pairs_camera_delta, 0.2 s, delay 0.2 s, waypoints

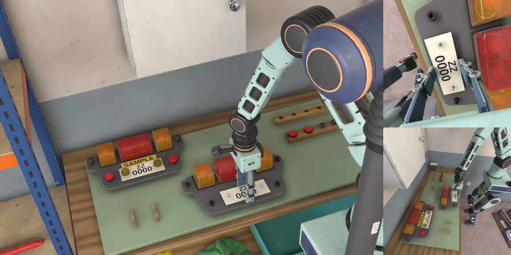R 163 186 1512, 8 75 65, -30 -61 74, 54. Base. Camera 1187, -8 -76 -64

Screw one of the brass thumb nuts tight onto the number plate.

position x=+0 y=+0 z=+0 rotation rx=+0.2 ry=-0.3 rz=-0.3 grip=+12 | base forward=+0 left=+0 turn_left=+0.0
